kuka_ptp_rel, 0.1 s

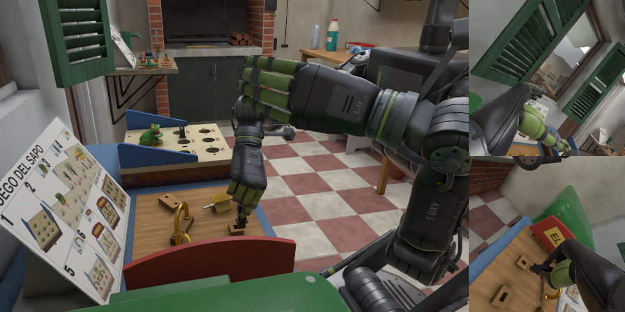R joints 64 4 -59 81 61 -70 -35, 515 123 114, 32 1 -95, -3 100 0, 0, tips 15 36 124, 16 58 125, 7 45 63, -10 42 56, -22 42 51. L joints 43 21 28 108 80 -82 48, 492 268 429, 19 -98 -5, -94 -17 -29, 96, tips 15 12 123, 21 -106 124, 4 -106 125, -13 -107 122, -28 -104 102. Torso joints 306. Base. Camera 660 710 518, -19 -89 -41, -98 21 1

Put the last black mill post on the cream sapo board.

R: PTP_REL {A1 -0.21, A2 3.22, A3 1.61, A4 2.42, A5 1.46, A6 -0.85, A7 -0.67}
R: GRIP(0.0)
